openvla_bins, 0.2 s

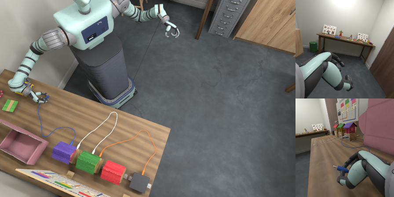R -675 -2 1267, 74 3 68, 30 88 -37, 3, tips 15 26 91, 16 44 92, 6 38 53. L 164 -408 1263, -5 99 16, -100 -5 1, 17, tips 14 -19 90, 14 -60 92, 5 -37 63. Base. Camera 1210, 0 -38 -92

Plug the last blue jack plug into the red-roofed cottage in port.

128 135 144 128 128 128 0 128 132 126 129 125 125 128 128 128 128 128 128 128 128 128 55 128 128 128 128 128 128 128 128 128 128 128 128
